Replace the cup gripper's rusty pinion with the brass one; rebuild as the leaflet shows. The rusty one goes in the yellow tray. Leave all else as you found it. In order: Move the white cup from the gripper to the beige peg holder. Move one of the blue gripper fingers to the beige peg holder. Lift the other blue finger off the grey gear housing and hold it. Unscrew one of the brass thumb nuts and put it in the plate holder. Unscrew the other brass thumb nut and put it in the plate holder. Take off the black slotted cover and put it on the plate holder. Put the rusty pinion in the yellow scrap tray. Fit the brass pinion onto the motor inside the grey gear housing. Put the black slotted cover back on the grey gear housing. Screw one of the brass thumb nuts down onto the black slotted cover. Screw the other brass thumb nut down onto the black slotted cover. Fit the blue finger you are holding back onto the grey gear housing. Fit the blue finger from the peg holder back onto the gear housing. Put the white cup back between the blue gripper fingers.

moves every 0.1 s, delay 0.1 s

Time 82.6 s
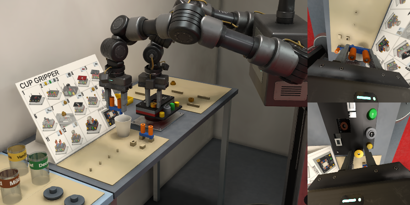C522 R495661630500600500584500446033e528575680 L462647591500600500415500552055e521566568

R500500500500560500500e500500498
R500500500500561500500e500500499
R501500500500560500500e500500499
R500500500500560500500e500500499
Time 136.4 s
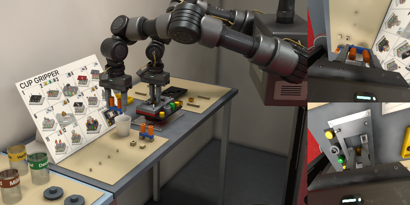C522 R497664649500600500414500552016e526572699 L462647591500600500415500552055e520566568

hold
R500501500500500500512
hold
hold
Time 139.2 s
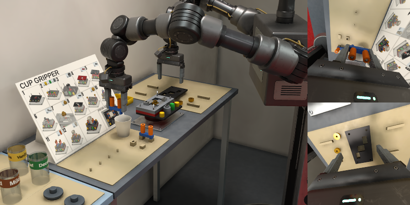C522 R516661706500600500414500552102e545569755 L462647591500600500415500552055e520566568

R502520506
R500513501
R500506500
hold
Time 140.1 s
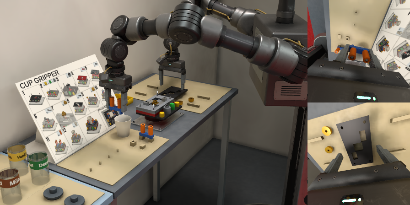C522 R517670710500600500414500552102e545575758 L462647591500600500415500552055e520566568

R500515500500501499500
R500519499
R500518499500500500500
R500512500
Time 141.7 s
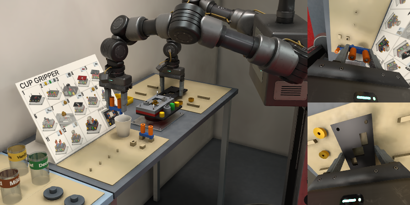C522 R517678710500600500415500552089e543580758 L462647591500600500415500552055e520566568

R500486500
R500473499e506479500
R500462498
R498457490
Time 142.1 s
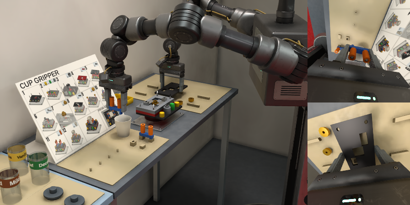C522 R517671710500600500415500552089e544577758 L462647591500600500415500552055e520566568

R495460481
R489469466
R484479454e480484459
R482487446e476489451
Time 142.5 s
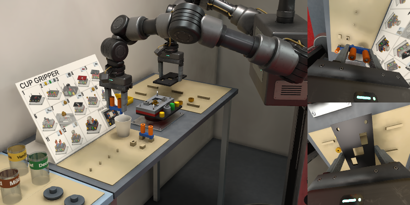C522 R514657701500600500415500552089e544567753 L462647591500600500415500552055e520566568

R481489443e478491449
R482490443e480494448
R482490443e483495447
R482490444e486496446
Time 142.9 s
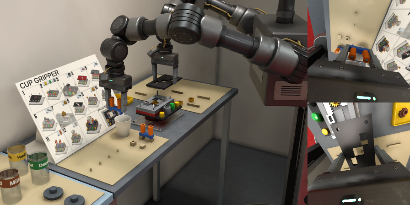C522 R507653679501600500415500552089e535563732 L462647591500600500415500552055e520566568

R482490444e489497445
R483492446e492499447
R485496451e494502450
R489506465
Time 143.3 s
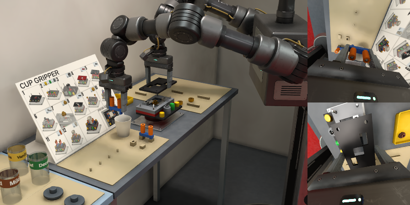C522 R500649657501600500415500552089e530562711 L462647591500600500415500552055e520566568

R493515479
R496518492
R498515498
R500509500
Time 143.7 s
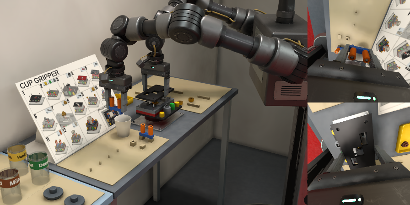C522 R497655649500600500415500552089e528566700 L462647591500600500415500552055e520566568

hold
hold
hold
hold
hold
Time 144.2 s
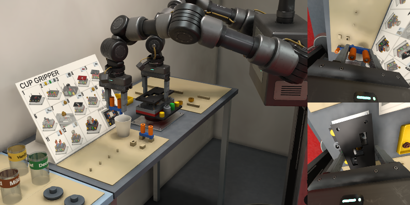C522 R497656649500600500415500552089e527568700 L462647591500600500415500552055e520566568

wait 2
R501500500
hold
R500502500
R500504500
R500505500
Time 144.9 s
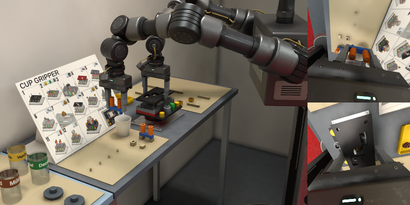C522 R497657649500600500415500552089e527568700 L462647591500600500415500552055e520566568

R501505500
R501504500
R500504500
R500504500
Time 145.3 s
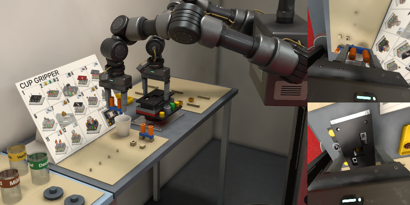C522 R498659649500600500415500552089e527569700 L462647591500600500415500552055e520566568

R500505500
R500505500
R500504500
R501504500
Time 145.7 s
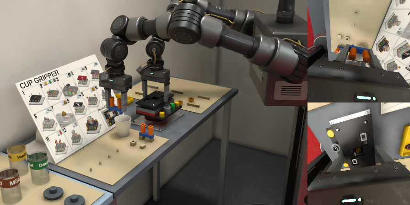C522 R497661649500600500415500552089e526571700 L462647591500600500415500552055e520566568

R500499500
hold
hold
R500499500
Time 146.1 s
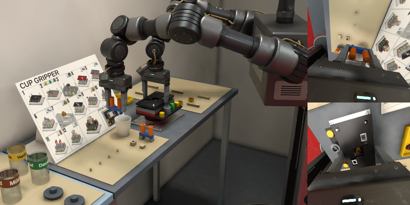C522 R497661649501600500415500552089e526571700 L462647591500600500415500552055e520566568

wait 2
R501500500
R501501500
R500501501
R499500501
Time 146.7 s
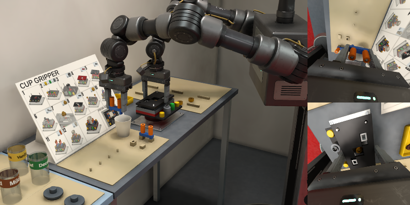C522 R497662649500600500415500552089e526571700 L462647591500600500415500552055e520566568

hold
R499499500
R499499499
R500499499
hold
R501499499
hold
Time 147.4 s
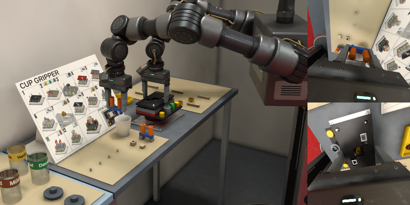C522 R497662649500600500415500552089e526571699 L462647591500600500415500552055e520566568

R501499500
R501499501
hold
R500500501
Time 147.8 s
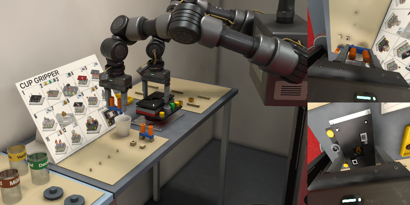C522 R498661649500600500415500552089e526571700 L462647591500600500415500552055e520566568

R499500501
hold
R499499500
hold
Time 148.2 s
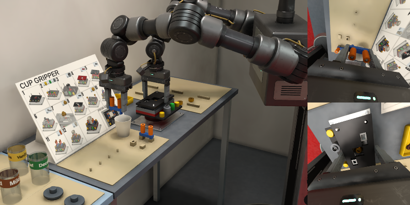C522 R498662649501600500415501552089e526571700 L462647591500600500415500552055e520566568

R500499500
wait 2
R500500500
hold
R500502500
R500503500
R500504500
R500504500
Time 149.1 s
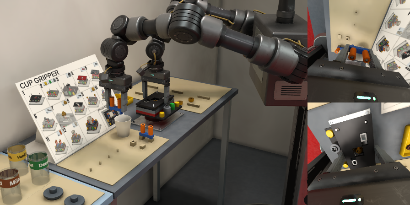C522 R497662649500600500415500552089e526572700 L462647591500600500415500552055e520566568

R500504500
hold
hold
R500501500500500500511
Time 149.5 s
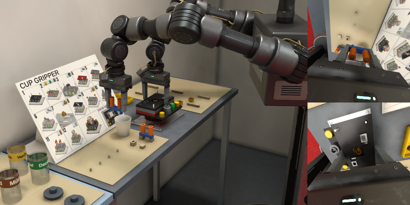C522 R497663649500600500415500552089e526573700 L462647591500600500415500552055e520566568

hold
hold
hold
hold
hold
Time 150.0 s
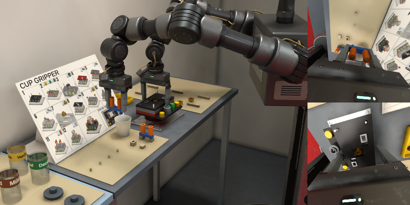C522 R497664649500600500415500552100e526573700 L462647591500600500415500552055e520566568

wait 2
R500499500
R500494500
R501487500
R501475501
R502466502500498500500
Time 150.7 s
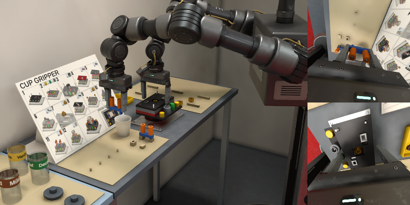C522 R497662649500600500415500552100e526572700 L462647591500600500415500552055e520566568

R505466507500492500500
R511475512500484500460
R518488522500472500460e509481525
R524501530500462500460e509485532
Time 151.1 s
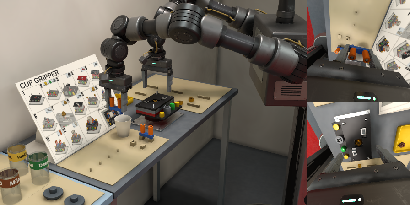C522 R500649652500600500408500538091e530561706 L462647590500600500415500552055e520566568

R530511538500452499460
R533515541500447499467
R535518543500445500500
R535519543500445500500e511499541
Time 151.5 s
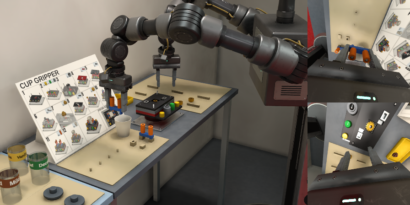C522 R510652665500600500401500483046e533559718 L462647591500600500415500552055e520566568

R532521539500449500500
R528525533500456500500
R519531522500471499500
R511533513501483499500
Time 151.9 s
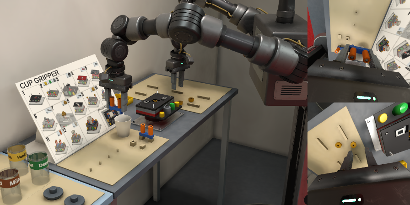C522 R523661681499600500436499424036e536561733 L462647591500600500415500552055e520566568

R504528505
R501519501
R500509499
hold
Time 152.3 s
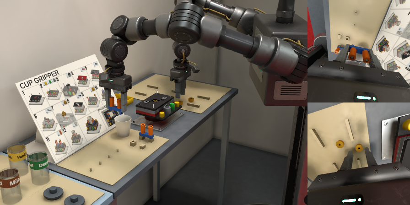C522 R526672684500600500448501415036e533569735 L462647591500600500415500552055e520566568

hold
hold
R500500500
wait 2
R500503500
R499508500
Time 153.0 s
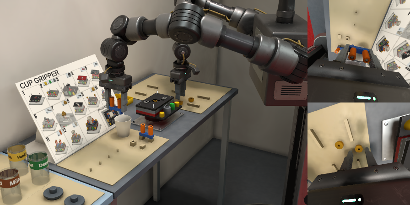C522 R526673684500600500448501415036e533570734 L462647591500600500415500552055e520566568

R499514500
R499519500e495512498
R500517500e496510499
R500512501e497508499
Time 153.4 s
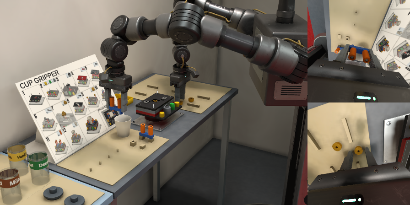C522 R525678684500600500448500415036e531573734 L462647591500600500415500552055e520566568

R500505500e498505500
Re499501500
hold
hold
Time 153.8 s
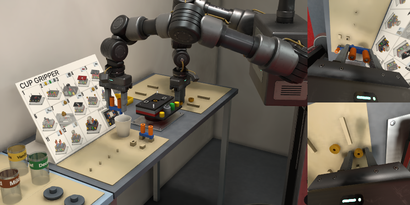C522 R525681684500600500448500415036e530576733 L462647591500600500415500552055e520566568

hold
R500500500500499500478
hold
hold
hold
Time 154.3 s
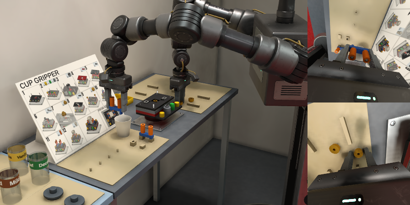C522 R525681684500600500448500414027e530576733 L462647591500600500415500552055e520566568

hold
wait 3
R500494500
R500487500
R500474500
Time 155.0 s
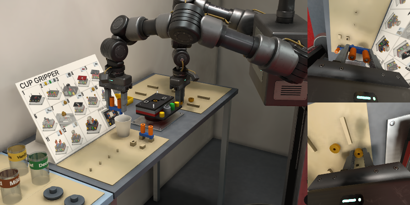C522 R525679684500600500448500414025e531574734 L462647591500600500415500552055e520566568

R500464498500497500500
R496460491500486500500
R491464483500473500500e507471487
R486472475500458500500e502476476
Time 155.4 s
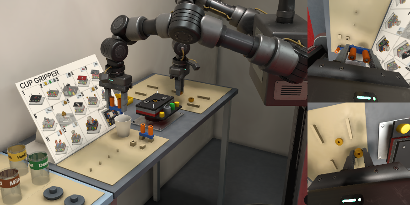C522 R523665681500600500465500406025e535563732 L462647591500600500415500552055e520566568

R482481468500447500500e498482468
R481487465500442500500e496488464
R480489464500440500500e497489462
R481490465499440500500e498490463
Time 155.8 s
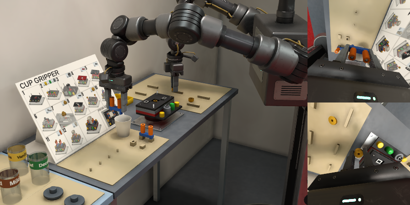C522 R517659670500600501529500404025e534558722 L462647591500600500415500552055e520566568

R480489464499439500500
R480489465500440501500
R481490465500440501500
R481490464500439500500e505491457
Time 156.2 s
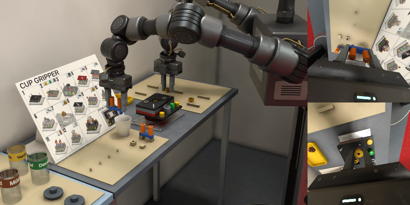C522 R509655655500600500590500457025e534554707 L462647591500600500415500552055e520566568

R481490465500440500500e508491456
R480490465499440500500e506496459
R480490465499440500500e503505464
R481493467499443500500e498514469
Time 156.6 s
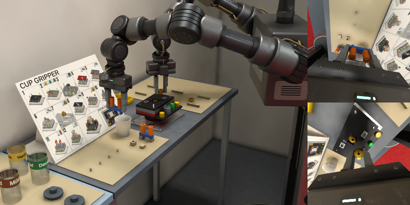C522 R501651641500600500593500537025e536551690 L462647591500600500415500552055e520566568

R484499471500450501500e499515470
R488507479500463501500
R494514487500477501500
R498516494500489500500
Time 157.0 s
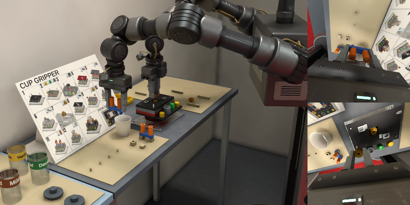C522 R496652631500600500554500584025e536556678 L462647591500600500415500552055e520566568

R499514499
R500509500
hold
hold
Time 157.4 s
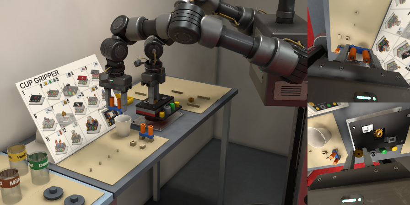C522 R495656630500600500549500587025e535560675 L462647591500600500415500552055e520566568

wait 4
R500500500
hold
R500502500
R500503500
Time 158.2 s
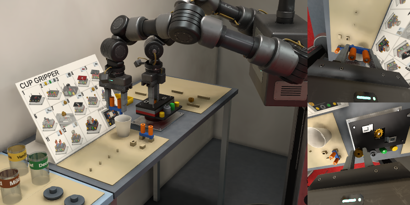C522 R495656630500600500549500587025e535560675 L462647591500600500415500552055e520566568

R500505500
R501505500
R501505501
R500505500
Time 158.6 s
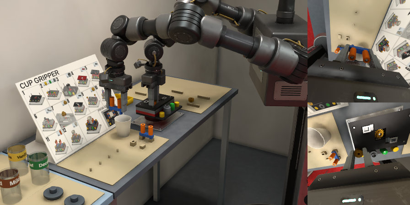C522 R495658630500600500549500587025e534561675 L462647591500600500415500552055e520566568

R500505500
R500504500
R501503500
hold
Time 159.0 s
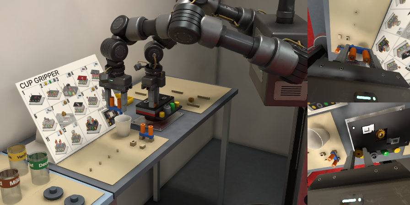C522 R495660630500600500549500587025e534563675 L462647591500600500415500552055e520566568

R500501500
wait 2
R500501500500511500500
R500501500500524500500e493511508
R500501500500540500500
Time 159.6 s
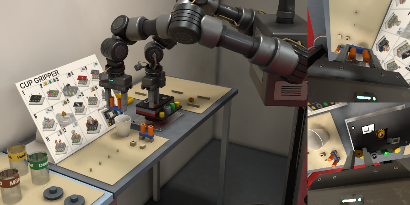C522 R495660630500600500553500585025e534563675 L462647591500600500415500552055e520566568

R500501500500551500500
R500501500500558500500
R500501500500560501500
R500501500500560501500
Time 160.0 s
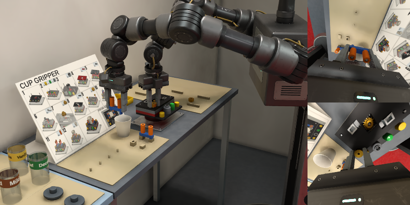C522 R495660630500600500593500537025e530569678 L462647591500600500415500552055e520566568

R500501500500560500500
R501501500500560500500
R501501500500559500500e497508503
R501501500500559500500e500500501
